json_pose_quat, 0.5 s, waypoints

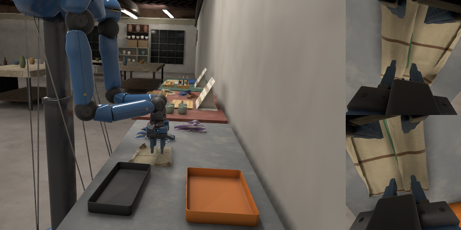R 391 -84 854, 2 0 -100, 100 0 2, 36. L 391 29 854, 3 0 -100, -100 0 -3, 36. Base. Camera 523 -1439 1342, -4 97 -22, 100 5 4
{"right": {"position": [0.391, -0.084, 0.854], "rotation": [0.008, 0.708, 0.706, 0.008], "gripper": 0.036}, "left": {"position": [0.391, 0.029, 0.854], "rotation": [0.011, -0.706, 0.708, -0.008], "gripper": 0.036}, "base": [0.000, 0.000, 0.000]}

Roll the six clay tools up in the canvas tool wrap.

{"right": {"position": [0.419, -0.084, 0.859], "rotation": [0.028, 0.707, 0.706, 0.029], "gripper": 0.031}, "left": {"position": [0.419, 0.029, 0.858], "rotation": [0.032, -0.706, 0.707, -0.030], "gripper": 0.031}}
